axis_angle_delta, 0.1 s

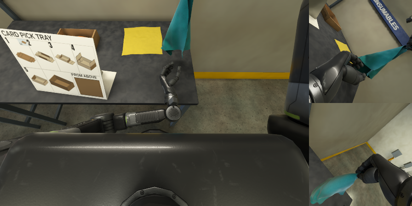R 549 -123 412, -2 -23 -97, 33 -92 21, 0, tips 14 43 124, 23 51 126, 3 48 126, -13 47 122, -28 49 109. L 421 -97 154, 82 -54 20, -55 -83 0, 21, tips 15 -30 124, 21 -66 125, 4 -67 125, -13 -66 121, -28 -68 109. Base. Head 0 66. Camera 60 1 573, 39 0 -92, 0 -100 0

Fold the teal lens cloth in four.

right position: 0.0 -0.1 0.1; thumb: 0.3 1.7 -0.7; index: -0.3 -1.4 -0.6; middle: 0.1 -0.7 -0.4; ring: 0.0 0.1 0.0; little: 0.0 0.1 0.0
left position: 1.3 -1.0 2.2; rotation: 0.06 0.12 0.99 9.1; gripper: 1.6; thumb: 0.0 -0.6 -0.1; index: 0.0 0.3 0.0; middle: 0.0 0.2 0.0; ring: 0.0 0.0 0.0; little: 0.0 0.0 0.0
base: 0.0 0.0 0.0
